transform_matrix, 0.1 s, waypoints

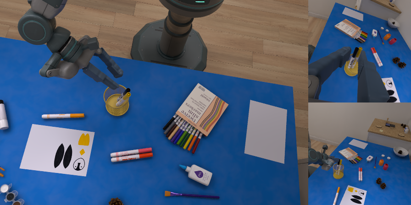R 633 -228 166, 23 77 -60, 97 -23 8, 24. Camera 915 -141 843, -34 5 -94, -13 99 10
matrix: 0.071 0.970 0.232 0.633 0.597 -0.228 0.769 -0.228 0.799 0.084 -0.596 0.166; gripper: 0.024

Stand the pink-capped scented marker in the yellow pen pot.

matrix: 0.019 0.973 0.231 0.653 0.779 -0.159 0.606 -0.221 0.626 0.168 -0.761 0.202
